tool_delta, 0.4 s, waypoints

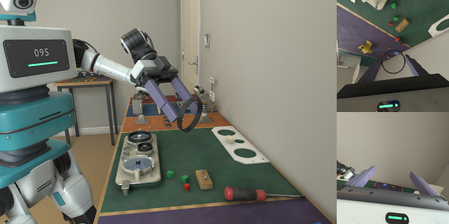R -205 -101 328, 100 7 6, 6 -11 -99, 128. L 37 175 562, 52 69 -50, 63 9 77, 89. Base. Camera 395, -1 29 96, 100 3 0

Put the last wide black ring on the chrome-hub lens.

R500500500 L516474492502501557495 B500500500
